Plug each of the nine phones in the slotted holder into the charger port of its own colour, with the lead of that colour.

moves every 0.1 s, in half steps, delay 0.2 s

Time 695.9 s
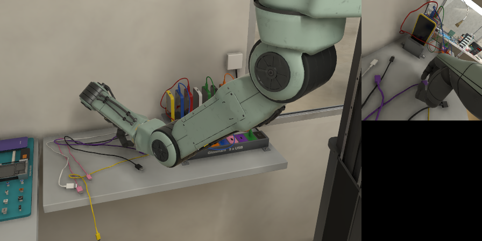C528 R461685548497599512594499533005t522539629i524574630m508552587r487549578e496635467

R486488522504442501500
R484492524506438500500
R484492524506438500500
R484494524504438501500
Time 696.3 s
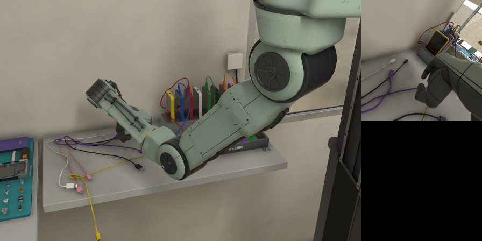C528 R457681553492599512575498567006t522538628i524575630m508552589r487548580e502642462

R483496525504436501500
R482496527504436501500
R483494525504438501500
R483494525504438501500
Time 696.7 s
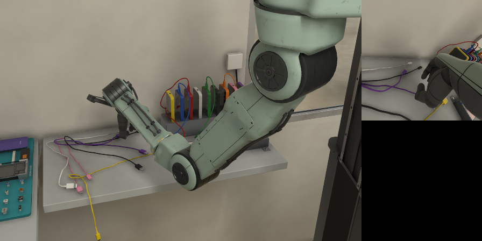C528 R454680558488599509534495594006t522538628i524575630m508552589r487548580e509647460

R482496527504438501500
R480496525503438503500
R480494525503438503500
R482494524503438503500
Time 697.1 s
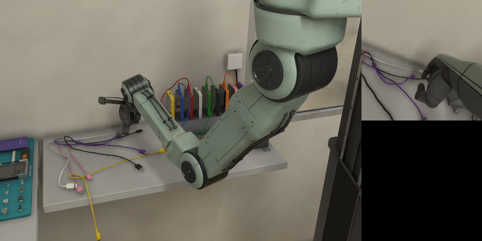C528 R449679563485599505487493599006t522538628i524575630m508552589r487548580e514647463

R483498522501442501500
R483500522501444501500
R484506521501452501500
R488510516501462501500
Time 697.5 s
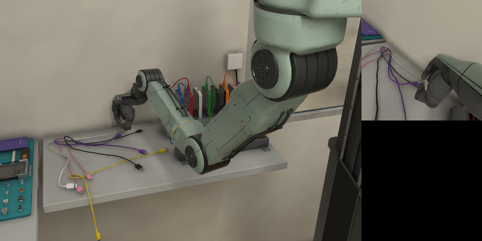C528 R445678568484599500443491582006t522538628i524575630m508552589r487548580e516642473

R491512510501472501500
R495512506500480503500
R497512503
R499512501500498500500
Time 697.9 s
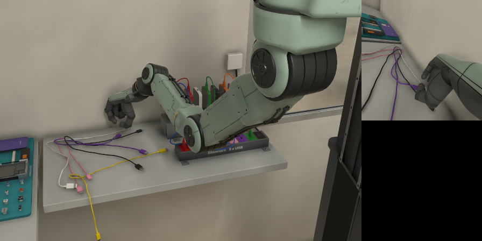C528 R442680572485599497421490561006t522538628i524575630m508552589r487548580e515634482

hold
R500502500
hold
hold
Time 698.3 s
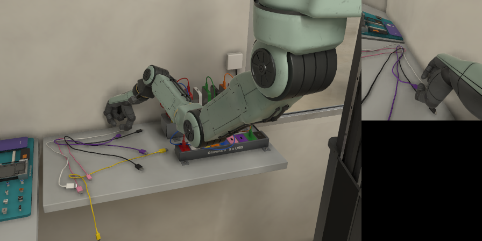C528 R442682573485599496418490557006t522538628i524575630m508552589r487548580e515632484

hold
R498502496499498501500
R497506492496496502500
R495512488492494503500
R492516485490492505500
